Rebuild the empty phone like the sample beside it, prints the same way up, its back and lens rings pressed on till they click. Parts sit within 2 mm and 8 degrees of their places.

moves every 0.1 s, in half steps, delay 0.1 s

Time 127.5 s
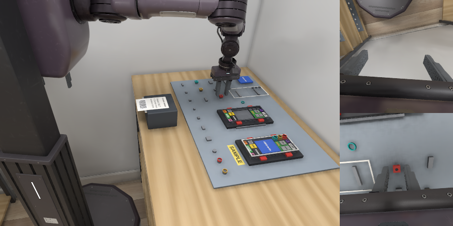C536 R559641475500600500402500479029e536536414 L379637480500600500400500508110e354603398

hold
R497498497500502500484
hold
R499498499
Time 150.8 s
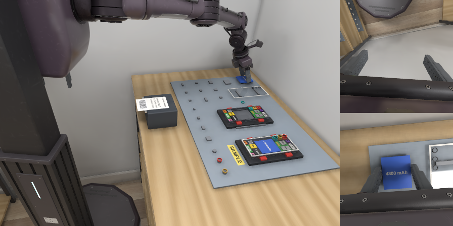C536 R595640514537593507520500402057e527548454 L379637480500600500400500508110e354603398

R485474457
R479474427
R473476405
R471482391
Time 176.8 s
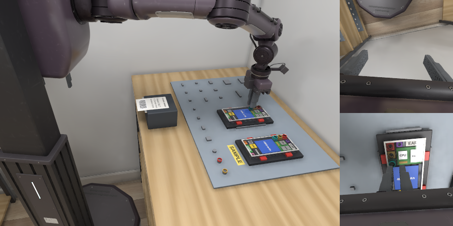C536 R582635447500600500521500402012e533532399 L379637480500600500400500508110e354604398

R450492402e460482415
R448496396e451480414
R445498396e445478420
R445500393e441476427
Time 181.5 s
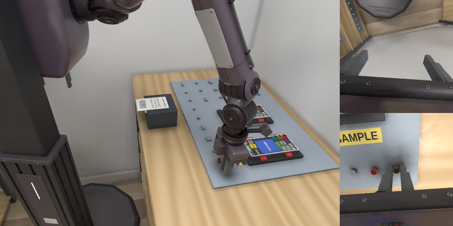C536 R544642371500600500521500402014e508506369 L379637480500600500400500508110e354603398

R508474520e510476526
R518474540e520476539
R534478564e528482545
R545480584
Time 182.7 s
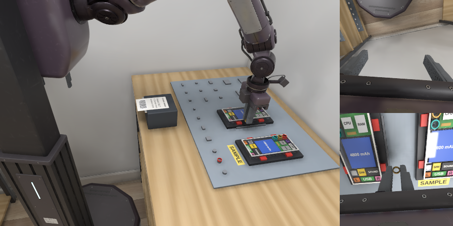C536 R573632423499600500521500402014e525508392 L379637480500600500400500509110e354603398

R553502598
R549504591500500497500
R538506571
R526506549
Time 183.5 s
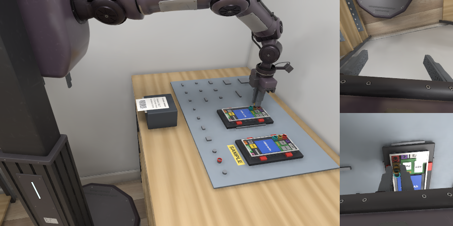C536 R588635450500600500521500402014e535527411 L379637480500600500400500508110e354603398

R497508497
R497502497
hold
hold
hold
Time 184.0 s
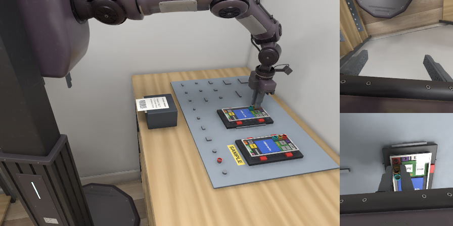C536 R588637450500600500521500402014e536529411 L379637480500600500400500508110e354603398

hold
R497496497
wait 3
R497500497
R497502497500500500505
R499502499
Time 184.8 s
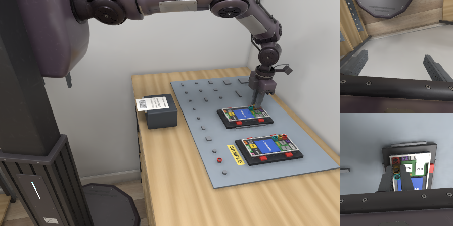C536 R588637450500600500521500402014e536528411 L379637480500600500400500508110e354603398

hold
hold
hold
hold
R496492498
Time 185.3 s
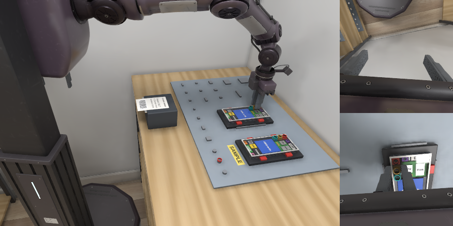C536 R588638450500600500521500402019e536529412 L379637480500600500400500508110e354603398

R494486497500500500488
hold
hold
hold
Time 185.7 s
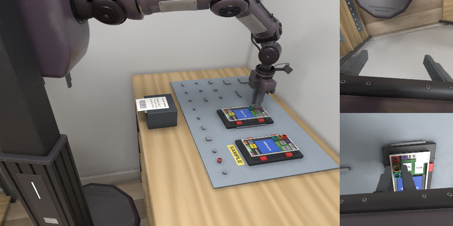C536 R588636450500600500521499402019e535528411 L379637480500600500400500508110e354603398

R499498499
hold
hold
R497502497
R497504497
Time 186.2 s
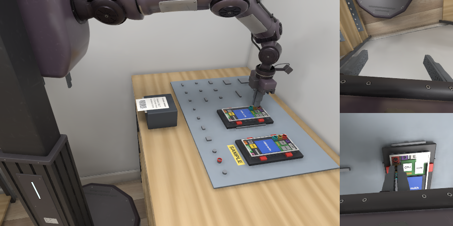C536 R588636450500600500521500402004e535528411 L379637480500600500400500509110e354603398

hold
hold
hold
R497504500
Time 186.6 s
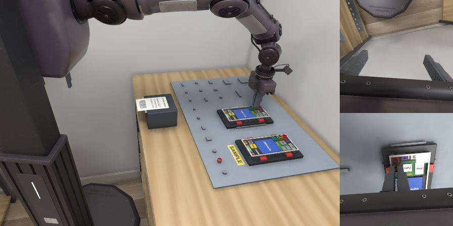C536 R588637450500600500521500402004e536528411 L379637480500600500400500508110e354603398

R497510500
R497516500
R499522499
R496526498
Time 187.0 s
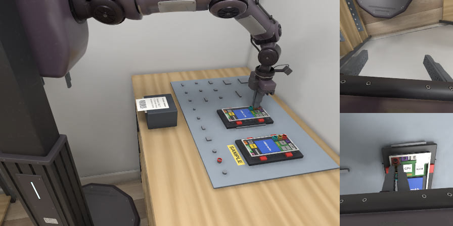C536 R588637450501600500520500402004e536529412 L379637480500600500400500508110e354603398

R496530498
hold
R497528500
R497516500
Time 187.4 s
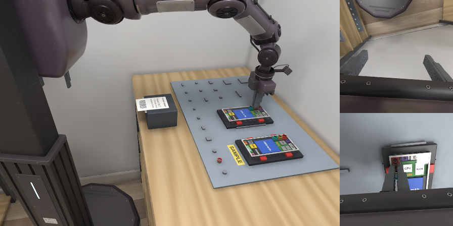C536 R588637450501600500520500402004e536529412 L379637480500600500400500509110e354603398

R497502500
R496498498
hold
hold
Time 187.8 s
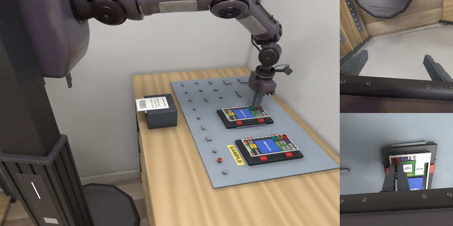C536 R588637450500600499521499402004e536529412 L380637480500600500400500509110e354604398

hold
hold
hold
R499490499
R496484496500500500525
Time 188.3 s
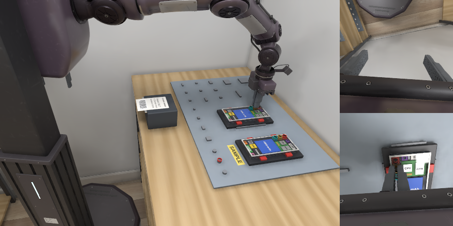C536 R588637450500600499521499402004e536528411 L379637480500600500400500508110e354603398

R487478482
R476478465
R463482445
R451488426e477448448
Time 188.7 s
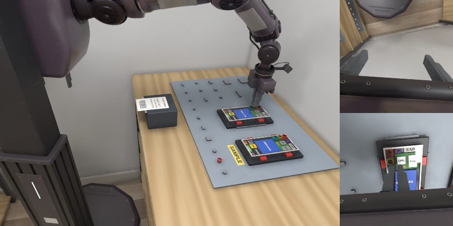C536 R585633445500600499521499402007e534523408 L379637480500600500400500508110e354603398

R443492414e470448441
R437494408
R436498407
R436500407
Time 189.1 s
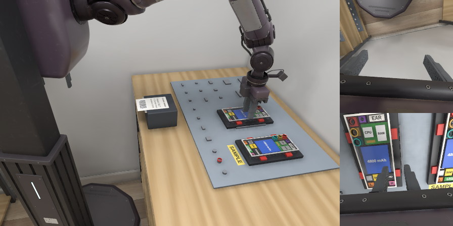C536 R572632426500600499521499402029e528511396 L379637480500600500400500508110e354604398

R436502410
R437504408
R437508405e465476462
R439510407
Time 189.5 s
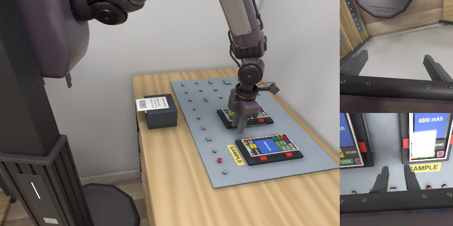C536 R560633408500600500521499402029e520502387 L379637480500600500400500508110e354604398

R440512414
R445514420
R457514439
R469512455
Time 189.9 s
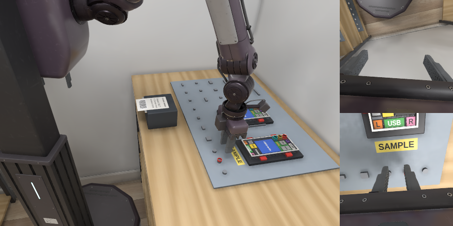C536 R547636389500600500521500402029e513498381 L379637480500600500400500508110e354604398

R479512471e505502506
R487512482e512502513
R493508493500500500500e511504509
hold
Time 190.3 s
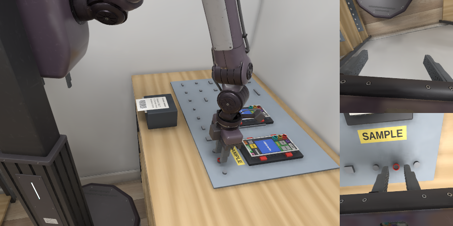C536 R542639382500600500521500402029e514498381 L379637480500600500400500509110e354604398

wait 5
R499498501
hold
hold
hold
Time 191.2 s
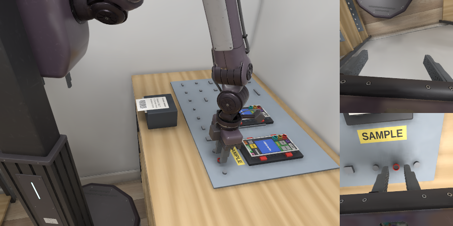C536 R542639382500600500521500402029e514498381 L379637480500600500400500509110e354603398

R497508500
R497516500
R499516501
R499510499
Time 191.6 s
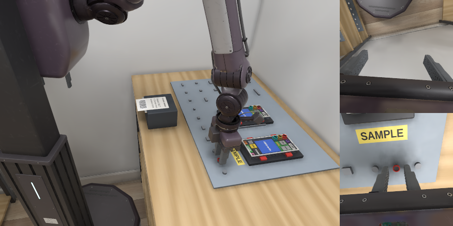C536 R542642382500600500521500402029e515500381 L379637480500600500400500508110e354603398

R497504500
hold
R497498500500500500483
hold
hold
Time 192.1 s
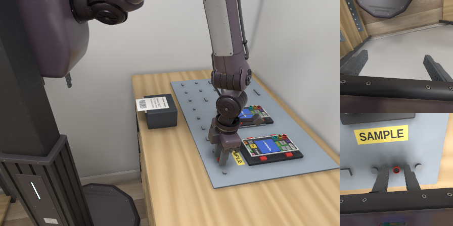C536 R542643382500600500521500402029e516501381 L379637480500600500400500509110e354603398

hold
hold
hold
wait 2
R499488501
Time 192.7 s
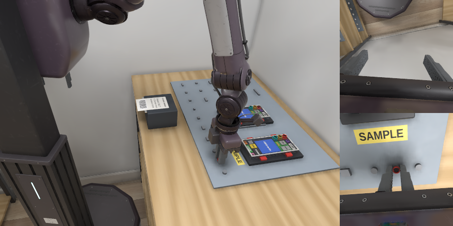C536 R542643382500600500521500402014e516501381 L379637480500600500400500508110e354603398

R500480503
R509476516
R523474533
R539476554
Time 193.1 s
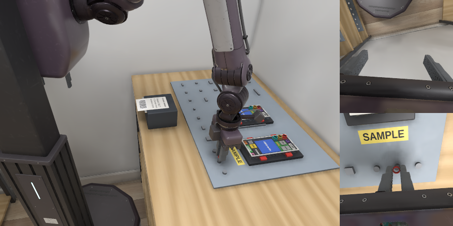C536 R543639384500600500521500402014e515499382 L379637480500600500400500509110e354603398

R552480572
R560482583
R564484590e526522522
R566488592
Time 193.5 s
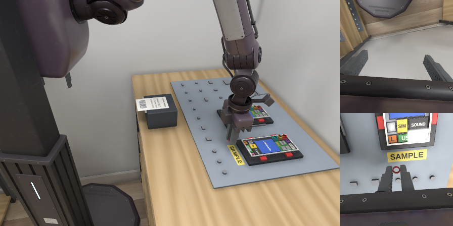C536 R554635398500600500521500402015e518499387 L379637480500600500400500508110e354603398

R564490593
R566492592
R566492592
R566494592
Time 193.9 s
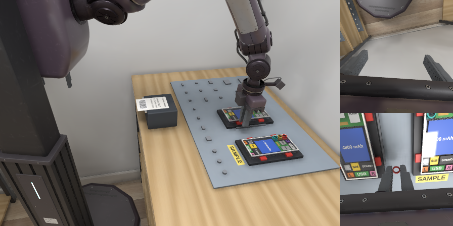C536 R569633419500600500521500402014e525505394 L379637480500600500400500509110e354604398

R564498590
R562502585
R555504577
R543506561
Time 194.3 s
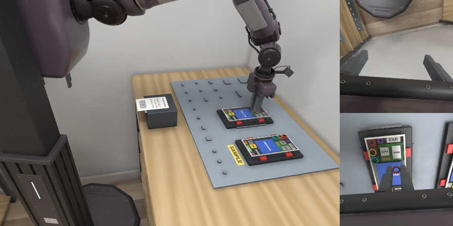C536 R584633439500600500521500402014e533517405 L379637480500600500400500508110e354604398

R532506544
R519506526
R509510513
R504512504
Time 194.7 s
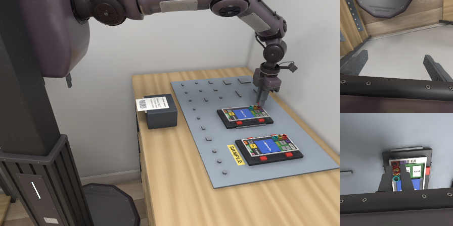C536 R592635450499600500521500402014e536529413 L379637480500600500400500508110e354603398

R500514500
R499508499501500499500
hold
hold
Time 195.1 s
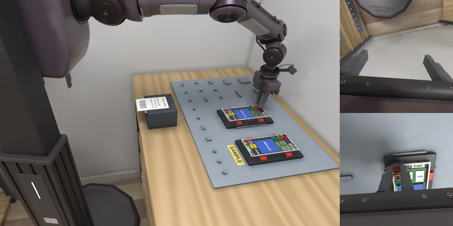C536 R593638451500600500521500402014e536532415 L379637480500600500400500509110e354603398

R496496498
hold
hold
hold
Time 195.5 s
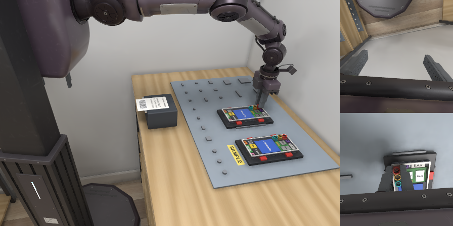C536 R592637451500600500521500402014e536532415 L379637480500600500400500509110e354603398

hold
hold
R496496496
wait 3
R497500497
R497502497500500500505
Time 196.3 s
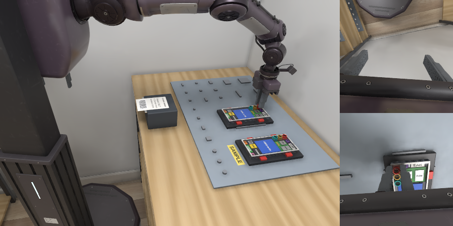C536 R592637451500600500521500402014e536531414 L379637480500600500400500508110e354603398

hold
R496500498
hold
hold
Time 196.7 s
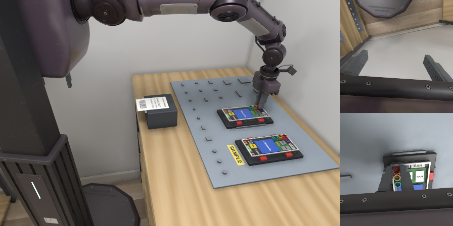C536 R592638451500600500521500402014e536532415 L379637480500600500400500508110e354603398

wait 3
R497490497
R497486497500500500488
R497488497
hold
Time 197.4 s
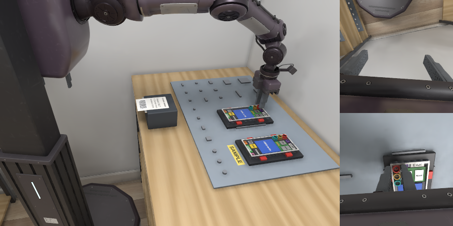C536 R592637451500600500521500402019e536531414 L379637480500600500400500508110e354603398

hold
hold
hold
hold
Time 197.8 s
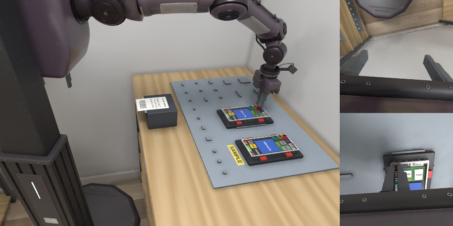C536 R592636451500600500521500402005e536531414 L379637480500600500400500508110e354603398

R497502500
R497504500
R497502497
hold
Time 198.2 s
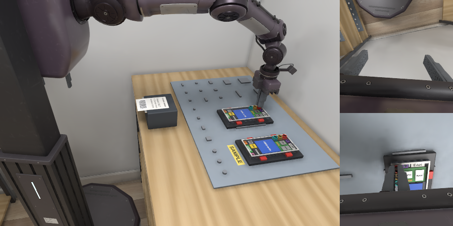C536 R592637451500600500521500402005e536531415 L379637480500600500400500508110e354603398

hold
hold
R497504497
R497510497
R497516497
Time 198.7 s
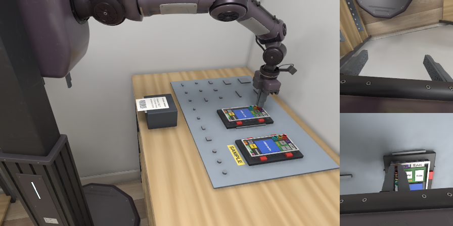C536 R592637451500600500521500402005e536531415 L379637480500600500400500508110e354603398

R497522497
R496528498
R496532498
R497532497
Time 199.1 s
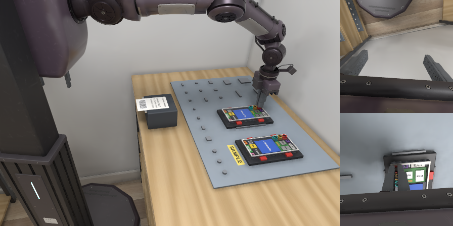C536 R592637451501600501520500402005e536533415 L379637480500600500400500508110e354603398

R497528497
R497516497
R497502497
R497500497
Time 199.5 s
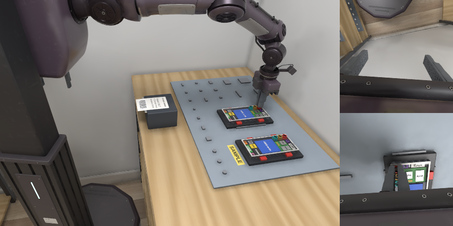C536 R592637451500600500521500402005e536533415 L379637480500600500400500509110e354604398

hold
hold
hold
hold
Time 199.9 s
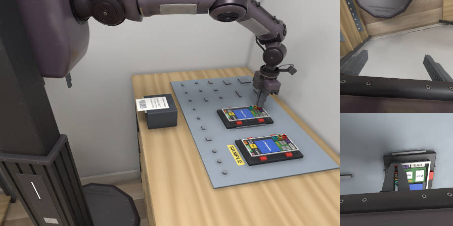C536 R592637451500600500521500402005e536532415 L379637480500600500400500509110e354604398

hold
R497490497
R497478497500500500540
R495464494500500500540
R489450488500500500540
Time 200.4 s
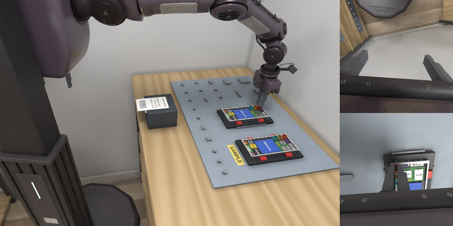C536 R592636451500600500521500402005e536530414 L379637480500600500400500509110e354604398

R484430482500500500540e490452468
R481418477500500500540
R484428480500500500540
R486446485500500500540
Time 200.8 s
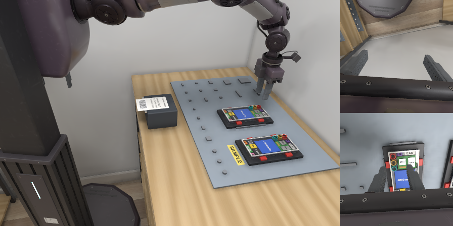C536 R590622448500600500521500402045e534519408 L379637480500600500400500508110e354603398

R492466491500500500540
R495482494500500500540
R496492496500500500537
hold
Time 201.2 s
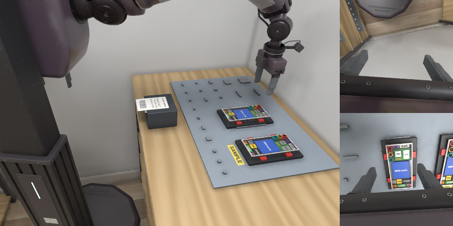C536 R588613445500600500521500402088e532514405 L379637480500600500400500509110e354603398

hold
hold
hold
hold
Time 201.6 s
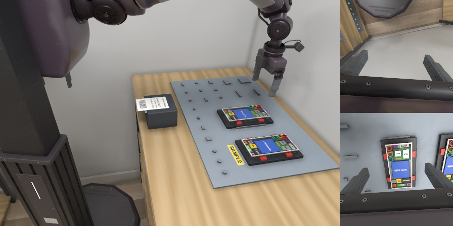C536 R588613445500600500521500402110e532514404 L379637480500600500400500509110e354603398

hold
hold
hold
hold
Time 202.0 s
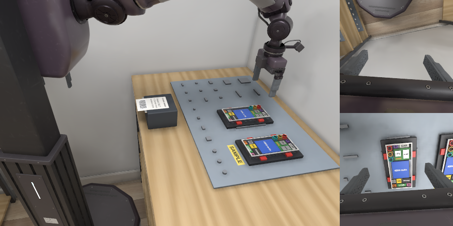C536 R588613445500600500521500402110e532514404 L379637480500600500400500508110e354603398

hold
hold
hold
hold
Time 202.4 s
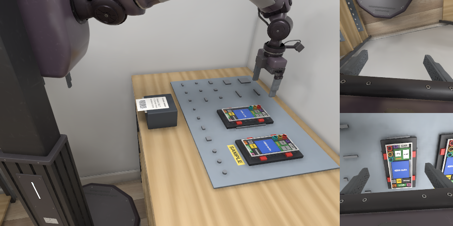C536 R588613445500600500521500402110e532514404 L379637480500600500400500508110e354603398

done
